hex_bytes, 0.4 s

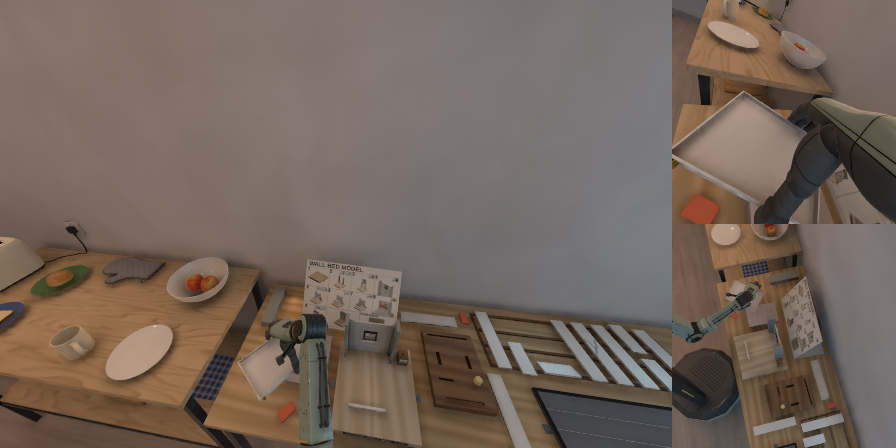R -188 806 412, -9 99 -11, -71 1 71, 115, tips 19 -27 140, 27 137 142, 5 137 143, -16 136 140. Base. Head -30 33. Camera 957, 0 55 84, 100 0 0

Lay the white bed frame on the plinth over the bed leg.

7DE5C76C17C0875B970008008008008008008007F980E7F780B7F2806800800800800800
